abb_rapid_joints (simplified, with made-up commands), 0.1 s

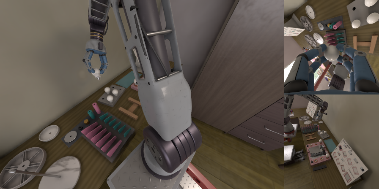R joints 14 26 92 24 90 70, 785 -12 296, -32 49 -81, -8 -87 -49, 23, tips 19 -20 146, 18 20 145, -18 20 146, -18 -20 146. Torso joints 318. Base. Camera 296 133 571, 49 -50 -72, -71 -70 0
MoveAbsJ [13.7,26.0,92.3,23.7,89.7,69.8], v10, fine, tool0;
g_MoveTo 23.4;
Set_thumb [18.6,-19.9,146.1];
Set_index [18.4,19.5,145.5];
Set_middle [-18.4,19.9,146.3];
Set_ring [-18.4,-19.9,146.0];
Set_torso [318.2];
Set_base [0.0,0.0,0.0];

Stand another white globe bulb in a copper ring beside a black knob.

MoveAbsJ [19.8,24.1,94.1,19.7,92.7,48.0], v400, fine, tool0;
g_MoveTo 8.8;
Set_thumb [18.6,-15.9,145.1];
Set_index [18.4,16.1,144.5];
Set_middle [-18.4,13.5,144.2];
Set_ring [-18.4,-15.0,145.0];
Set_base [0.1,0.0,0.0];
